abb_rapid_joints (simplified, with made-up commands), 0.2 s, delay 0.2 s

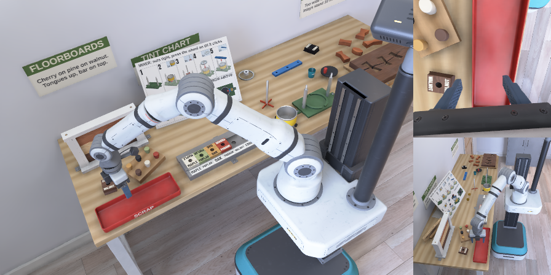R joints 32 43 84 0 53 141, 585 -324 94, -1 0 -100, -13 99 0, 72. Torso joints 523. Base. Camera 580 512 1119, -26 -63 -73, -87 48 -10
MoveAbsJ [31.7,43.0,84.0,-0.2,53.5,141.0], v10, fine, tool0;
g_MoveTo 72.0;
Set_torso [523.2];
Set_base [0.0,0.0,0.0];

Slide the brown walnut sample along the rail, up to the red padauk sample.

MoveAbsJ [36.2,56.6,59.1,-0.1,64.4,148.3], v500, fine, tool0;
g_MoveTo 78.0;
Set_base [0.2,0.0,0.0];
